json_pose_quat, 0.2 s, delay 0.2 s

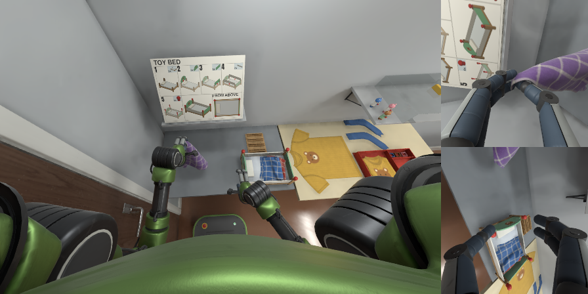R 326 -112 279, 74 10 -67, 68 -10 73, 65, tips 0 -42 146, 12 40 147, -12 40 147. L 493 149 397, 88 -7 -47, -48 -4 -88, 0, tips 0 5 146, 12 -4 147, -12 -6 147. Base. Camera 95 -4 1063, 47 -3 -88, -6 -100 0
{"right": {"position": [0.326, -0.112, 0.279], "rotation": [0.237, 0.662, 0.629, 0.331], "gripper": 0.065, "thumb": [0.000, -0.042, 0.146], "index": [0.012, 0.040, 0.147], "middle": [-0.012, 0.040, 0.147]}, "left": {"position": [0.493, 0.149, 0.397], "rotation": [0.331, -0.608, 0.607, -0.391], "gripper": 0.000, "thumb": [0.000, 0.005, 0.146], "index": [0.012, -0.004, 0.147], "middle": [-0.012, -0.006, 0.147]}, "base": [0.000, 0.000, 0.000]}

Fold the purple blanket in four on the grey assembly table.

{"right": {"position": [0.314, -0.081, 0.247], "rotation": [0.141, 0.687, 0.617, 0.358], "gripper": 0.059, "thumb": [0.000, -0.039, 0.146], "index": [0.012, 0.037, 0.147], "middle": [-0.012, 0.037, 0.147]}, "left": {"position": [0.500, 0.126, 0.402], "rotation": [0.341, -0.674, 0.543, -0.368], "thumb": [0.000, -0.013, 0.137], "index": [0.012, 0.011, 0.140], "middle": [-0.012, 0.008, 0.141]}}
